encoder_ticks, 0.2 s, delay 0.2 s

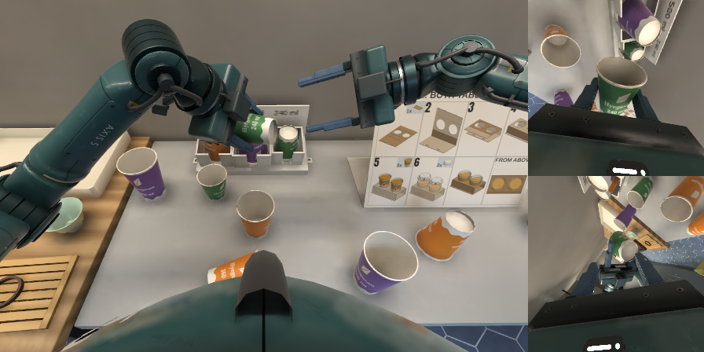R joints 90 58 -91 107 -38 37 68, 473 -78 319, 15 91 -38, -65 -20 -73, 66. L joints 58 26 -46 117 -124 91 135, 472 24 269, 42 -45 -79, 79 -25 56, 57. Torso joints 388. Base. Head 0 49. Camera 108 0 553, 66 0 -75, 0 -100 0
3071,2710,1015,3268,1621,2474,2823,66,2703,2339,1520,3376,641,3083,3586,57,388,0,0,2048,2048,2601

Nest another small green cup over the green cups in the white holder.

3071,2710,1015,3268,1621,2474,2823,66,2721,2273,1518,3375,544,3142,3800,56,388,0,0,2048,2047,2601
